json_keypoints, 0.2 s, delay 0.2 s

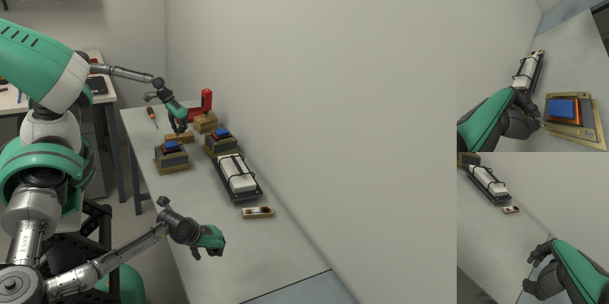R 411 -317 191, 0 0 -100, 95 30 0, 30, tips 15 25 124, 24 69 126, 6 70 125, -10 40 66, -22 39 59. L 437 371 152, 1 0 -100, -71 71 0, 1, tips 15 -38 124, 24 -55 125, 7 -55 125, -10 -40 65, -21 -39 59. Base. Camera 244 -912 1005, 26 76 -59, 96 -26 8
{"right": {"points": [411.0, -317.7, 311.0, 386.9, -324.6, 191.1, 434.4, -309.7, 191.0], "thumb": [15.2, 24.6, 124.4], "index": [24.0, 69.1, 125.6], "middle": [6.3, 69.5, 125.3], "ring": [-10.1, 40.1, 65.8], "little": [-21.8, 39.5, 59.0]}, "left": {"points": [436.2, 370.5, 272.3, 429.3, 378.2, 152.3, 444.5, 363.0, 152.4], "thumb": [15.0, -38.5, 124.5], "index": [23.7, -54.7, 125.1], "middle": [6.6, -55.2, 125.4], "ring": [-9.5, -40.1, 64.8], "little": [-21.1, -39.1, 58.7]}, "base": [0.0, 0.0, 0.000]}

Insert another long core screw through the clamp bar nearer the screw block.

{"right": {"points": [410.9, -317.9, 311.0, 386.7, -324.8, 191.1, 434.3, -309.8, 191.0], "thumb": [15.2, 25.0, 124.7], "middle": [6.3, 68.9, 125.2], "ring": [-10.2, 40.2, 65.8], "little": [-21.6, 39.5, 59.1]}, "left": {"points": [432.8, 368.9, 272.1, 426.2, 376.4, 152.0, 440.8, 361.6, 152.1], "thumb": [14.6, -38.7, 124.4], "index": [23.7, -54.2, 125.1], "middle": [5.7, -55.2, 124.6], "little": [-20.9, -39.1, 58.8]}, "base": [-0.1, -0.1, 0.000]}
